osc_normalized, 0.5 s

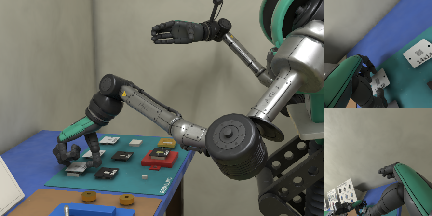R 399 -293 283, 22 97 -14, 97 -19 17, 96, tips 15 -12 123, 21 106 124, 4 106 125, -13 107 122, -28 104 102. L 575 156 10, 0 7 -100, -100 9 1, 23, tips 16 -20 106, 16 -73 107, 6 -43 70, -10 -41 62, -21 -40 56. Camera 236 1215 420, 13 -96 -24, -99 -13 -1

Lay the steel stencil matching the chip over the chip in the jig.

[0.000, 0.000, 0.000, 0.000, 0.000, 0.000, -1.00, 0.000, 0.000, 0.000, 0.000, 0.000, 0.000, 0.000, 0.000, 0.000, 0.000, 0.000, 0.000, 0.000, 0.000, 0.000, -0.001, 0.002, 0.076, 0.000, 0.000, 0.000, 0.57, 0.000, 0.000, 0.000, 0.000, 0.000, 0.000, 0.000, 0.000, 0.000, 0.000, 0.000, 0.000, 0.000, 0.000, 0.000]
